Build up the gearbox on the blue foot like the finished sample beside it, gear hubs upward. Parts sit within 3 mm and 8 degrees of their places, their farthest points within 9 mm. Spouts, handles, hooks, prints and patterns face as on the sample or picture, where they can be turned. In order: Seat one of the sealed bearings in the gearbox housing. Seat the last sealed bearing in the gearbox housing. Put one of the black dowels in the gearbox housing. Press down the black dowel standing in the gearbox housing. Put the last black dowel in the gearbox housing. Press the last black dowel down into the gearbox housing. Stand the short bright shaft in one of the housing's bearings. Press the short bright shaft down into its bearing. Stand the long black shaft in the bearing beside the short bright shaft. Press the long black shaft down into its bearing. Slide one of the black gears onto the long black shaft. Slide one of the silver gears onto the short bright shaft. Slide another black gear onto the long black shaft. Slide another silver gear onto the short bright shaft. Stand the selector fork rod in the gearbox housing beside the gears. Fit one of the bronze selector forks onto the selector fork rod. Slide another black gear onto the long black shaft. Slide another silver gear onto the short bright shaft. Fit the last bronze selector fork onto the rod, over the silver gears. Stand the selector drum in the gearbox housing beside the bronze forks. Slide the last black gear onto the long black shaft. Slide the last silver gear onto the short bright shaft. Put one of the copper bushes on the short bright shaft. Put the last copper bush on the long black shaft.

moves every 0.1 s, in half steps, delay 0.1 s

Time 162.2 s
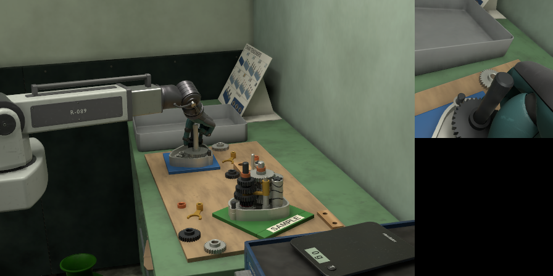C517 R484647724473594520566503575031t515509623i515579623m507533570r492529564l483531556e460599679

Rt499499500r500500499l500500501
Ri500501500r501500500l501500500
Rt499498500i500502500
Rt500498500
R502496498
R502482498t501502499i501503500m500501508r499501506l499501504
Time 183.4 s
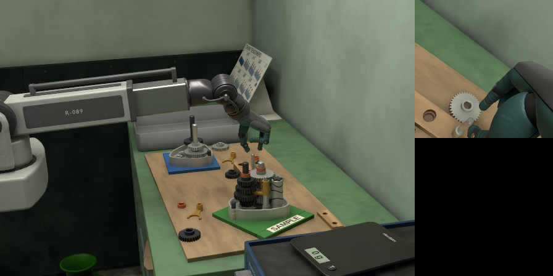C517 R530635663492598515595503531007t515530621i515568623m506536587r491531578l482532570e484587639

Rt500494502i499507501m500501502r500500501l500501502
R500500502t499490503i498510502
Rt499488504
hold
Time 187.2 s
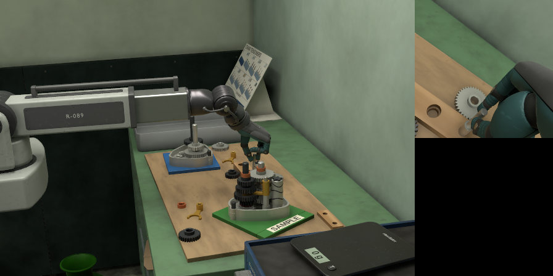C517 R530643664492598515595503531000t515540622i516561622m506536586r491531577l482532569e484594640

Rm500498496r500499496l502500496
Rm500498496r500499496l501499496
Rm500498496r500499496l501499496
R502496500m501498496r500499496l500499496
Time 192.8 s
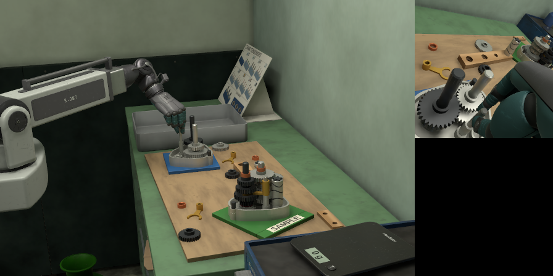C517 R472636715513599511575498434000t515542622i516561622m507533571r492529564l483531556e427588706

R502508498
hold
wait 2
Rt501508497i501493498r500500499
Rt501500500i500501500r500500501l501500500
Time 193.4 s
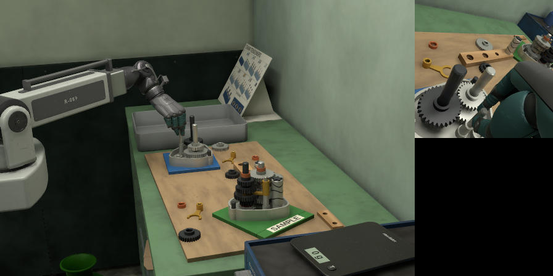C517 R472637715513599511575498434000t515542622i516561622m507533571r492529564l483531556e427590705

Rt500499500r499500500l499500500
Rt500499500r500500499l499500500
Rt500499500i500501500r500500499l500500501
Rt500499500l501500500
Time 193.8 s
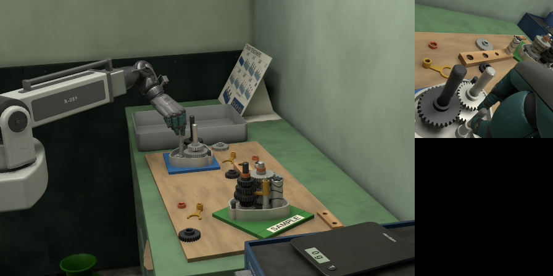C517 R472637715513599511575498434000t515540622i516563622m507533570r492529564l482531556e427590705

Rt500498499i500502500
hold
R504490500t500496500i500502500m500500504r500500503l500500502
R504472500t500493501i499502501m500501507l500500508
R502458498t500493501m499502512r499501509l500500510
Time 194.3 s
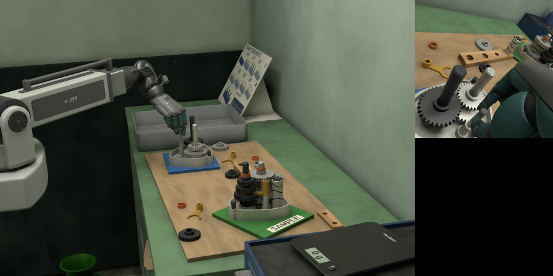C517 R472636715513599511575498434000t515538621i516565622m507533571r492529565l483531556e427589706

R502454498m499502507l500499508
R502464498i500499500m499502506l500501507
R502482498i500498500m500501503r500501503l500501506
Ri500498500m500501503r500501503l500502504
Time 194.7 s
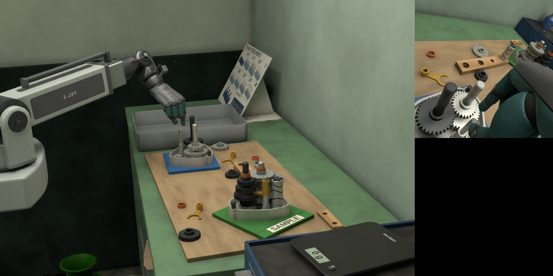C517 R472627715513599511575498434004t515531622i515567623m506535581r492530574l482531566e427582706

Rm500501505r500501503l500501502
Ri500499500l500501502
R504490500t500496500i500503500
R506468500t500493500i499506501
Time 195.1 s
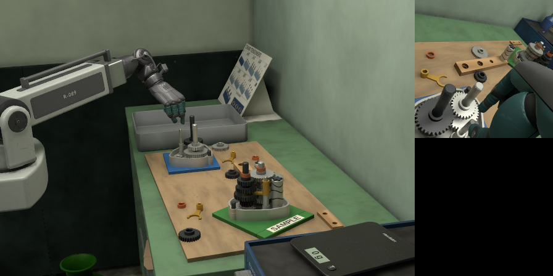C517 R472627715513599511575498434004t515531622i515565623m506536586r492531578l482532569e427581706

R518450501502504500500t500493500i499507501
R540442505502508500500
R563462509502512500500i500502500
R581498512504516498500
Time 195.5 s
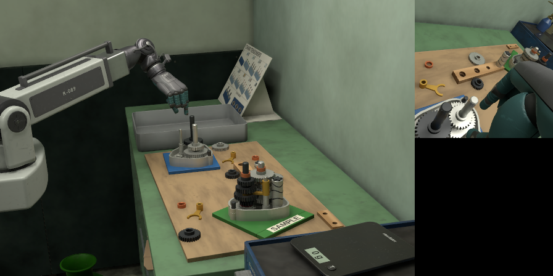C517 R476617716513598512573499432014t515524622i515571623m506536587r492531578l482532570e431573707

R589530513506518498500
R589544513506518498500
R587552512506518500500
R583554512506516498500
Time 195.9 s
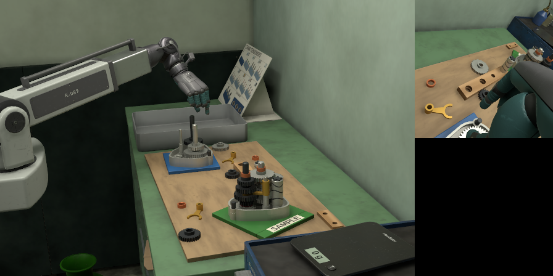C517 R494621719515598513564500423015t515524622i515571623m506536587r492531578l482532570e449576714

R577560510504516498500
R565570509504514498500
R553578506504510498500
R538584503502506498500
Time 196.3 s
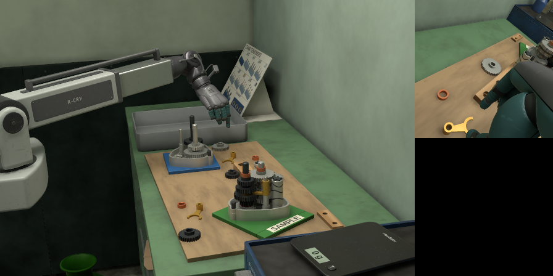C517 R511635722518597514554503416015t515524622i515571623m506536587r492531578l482532570e466587719

R522576502502504500500
R510562499
R504538498
R502514498
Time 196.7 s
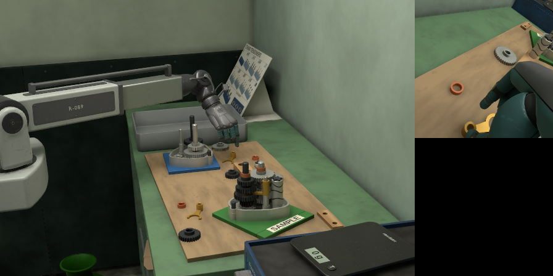C517 R516651723519597515551504414015t515524622i515571623m506536587r492531578l482532570e472601721

hold
hold
hold
R500514498
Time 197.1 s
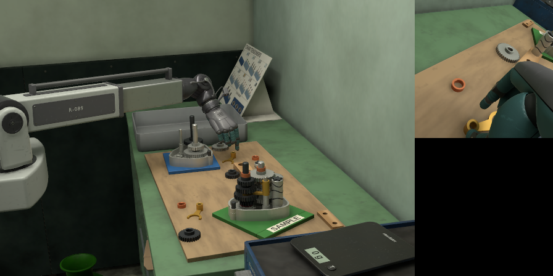C517 R516653723519597515551504414015t515524622i515571623m506536587r492531578l482532570e472603721

R498530498
R500534500
R502528500
R502518498
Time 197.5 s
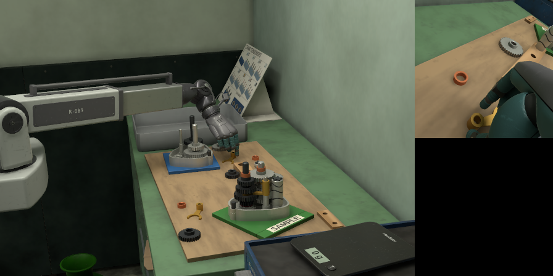C517 R516659723519597515551504414015t515524622i515571623m506536587r492531578l482532570e471607721

hold
hold
hold
Rt500505500i500496500
Rt501508500i501492500
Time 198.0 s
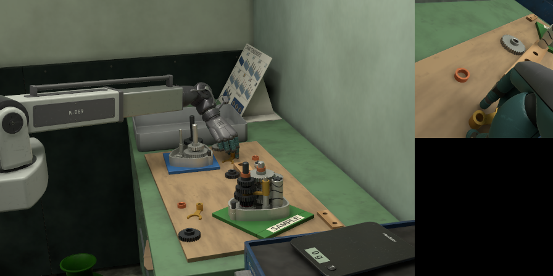C517 R516660723519597515551504414015t515524622i515571623m506536587r492531578l482532570e471609721

Rt500511500i501489499
Rt500502500i500497500
Rt501506498i501494499m500500498r500500498l501500499
Rt501510496i501490498m500498496r500499496l501499496
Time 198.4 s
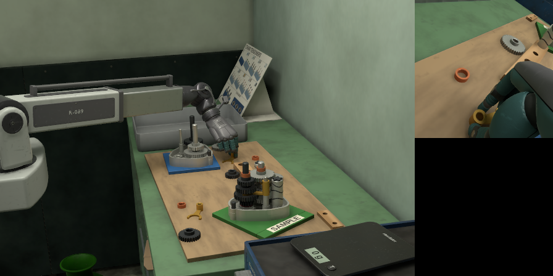C517 R516660723519597515551504414003t515531622i516563622m506536587r492531578l482532570e471609721

Rt502516494i503484496m500498496l502499496
Rm500498496r500499496l502499496
Rt501515495i502485496m500498496r500499496l502500496
Rm501498496r500499496l501499496
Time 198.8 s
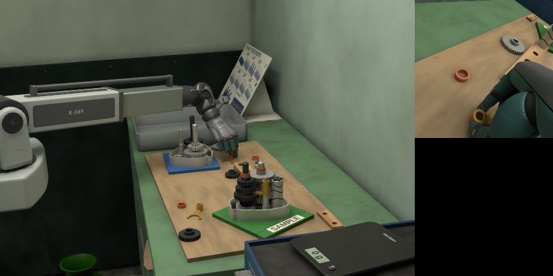C517 R516660723519597515551504414000t515534621i517561622m506534582r492530575l483531565e471609721

Rm501499496r500499496l501499496
Ri502487496m500499496r500499496l500499496
Rm500499496r500499496
R500490498t502516494m500499496r500499496l500500498
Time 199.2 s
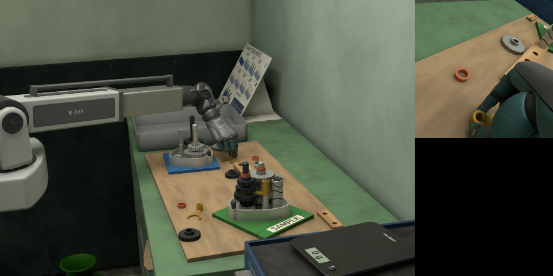C517 R516660723519597515551504414000t515533622i516560622m507532578r492529570l484530560e471609721

R502472498500498500500m500499496r500499496l500501498
R502468500500492500500
R502482498500482500500i502485496m500500497r500500496l500501499
R502492498500474500500
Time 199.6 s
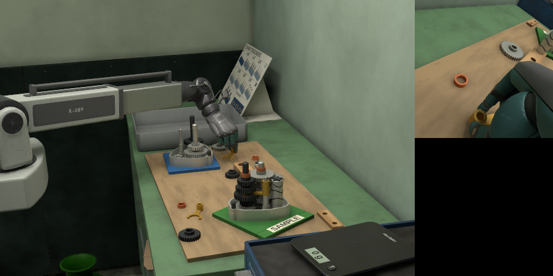C517 R516656723518597516555504416000t515534621i516561622m507531573r492528567l483531557e471605720

R504496498500468500500
R504498498500464500500t501515495m500501498r500501498
R504498498500464500500
R504496498502464500500
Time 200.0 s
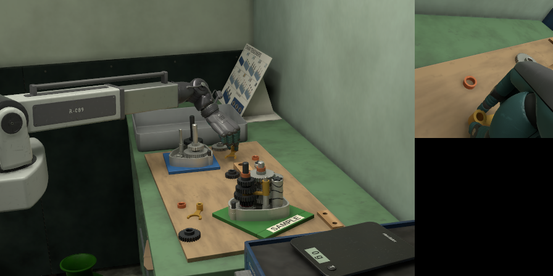C517 R516655723513597519574503432000t515533622i516560622m507532571r492529565l483531557e468604714

R504496498502462500500
R504498498500464500500
R504498500500464500500
R504496500502464500500
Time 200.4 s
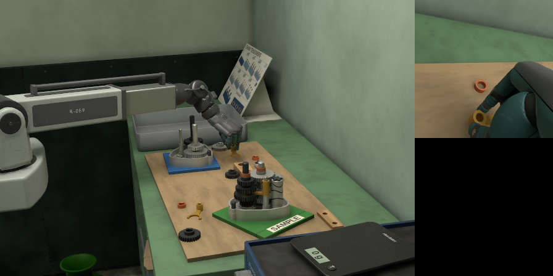C517 R517654723507597522589503455000t515533622i516559622m507533570r492529565l483531557e467604706

R504496498502464500500
R504498498502464500500
R504498498500462500500
R504498500500462500500t502516494i502488496r500500498l501500500
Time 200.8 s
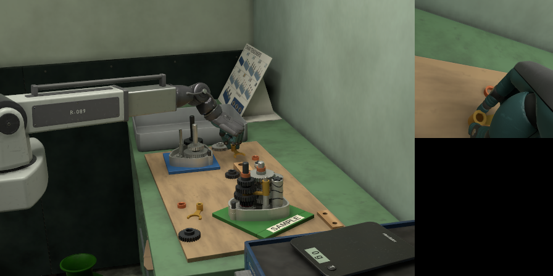C517 R517654724501597524598503482000t515533622i516559622m507533570r492529565l483531557e468604699

R504496500502464500500
R504496498502464500500
R504498498500464500500
R504498500500464500500
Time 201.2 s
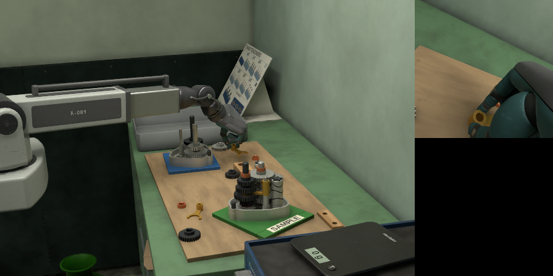C517 R517653724495597524599503510000t516533622i516560622m507533570r493529564l483531556e472603693

R504496500500462502500
R504496498500462502500
R504498500502464500500
R504498500502464500500
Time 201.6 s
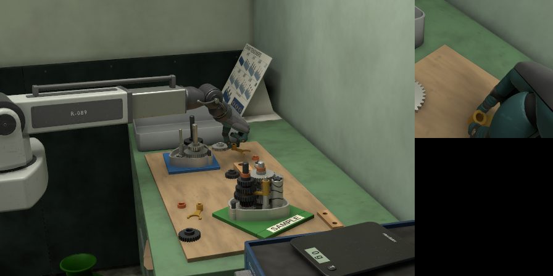C517 R518653724488597521593504537000t516533622i516560622m507533570r493529564l483531556e477603688

R504498500500462500500
R504498500500462500500
R504498498500464502500
R504496500500464502500
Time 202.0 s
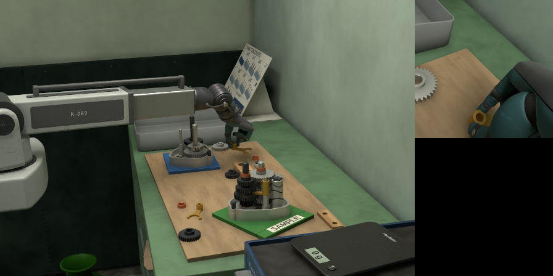C517 R518653724483597517579503561000t516533622i516560622m507533570r493529564l483531556e484602685

R504496500500464500500
R504498500502464500500
R502498500502466502500
R502504500500472502500
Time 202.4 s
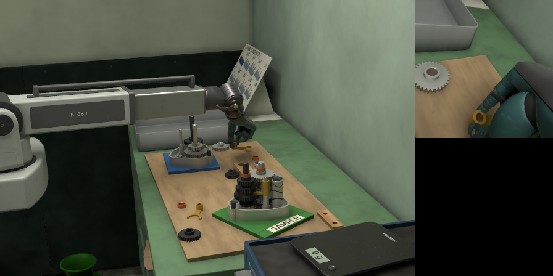C517 R518652724479597512559503580000t516533622i516560622m507533570r493529564l483531556e492602683

R502516500500482500500
R502518498500492500500
R502508498
hold
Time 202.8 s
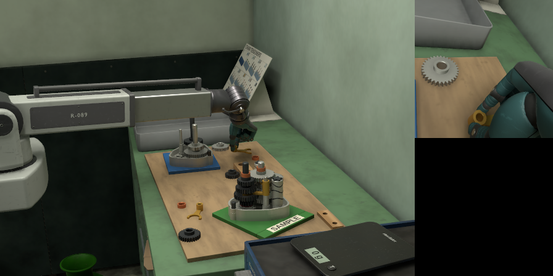C517 R518655724477597509550504587000t516533622i516560622m507533570r493529564l483531556e497604683

R500498498500500500500
hold
R500506498498500498500
R500516500495500492500
R500522500495500490500
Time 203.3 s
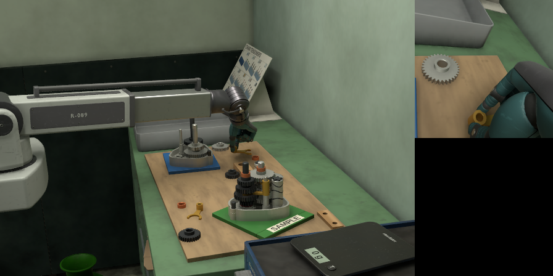C517 R518656724479597508550504587000t516533622i516560622m507533570r493529564l483531556e497605684

R500524498495500492500
R500520498
R500508500500500498500
hold
